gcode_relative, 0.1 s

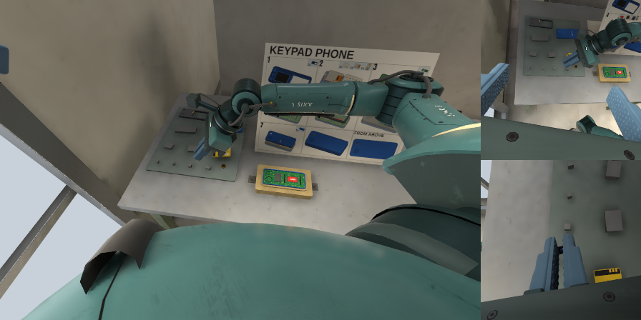R 457 -76 74, 21 56 -80, 94 -34 1, 7. L 350 115 419, 50 -54 -68, -71 -70 3, 110. Base. Head -25 52. Camera 97 -32 486, 56 -26 -79, -42 -91 0

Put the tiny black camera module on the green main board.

T1 G91 G1 X-12.3 Y-18.2 Z0.2 A0.0 B-0.2 C-2.0 S4.9
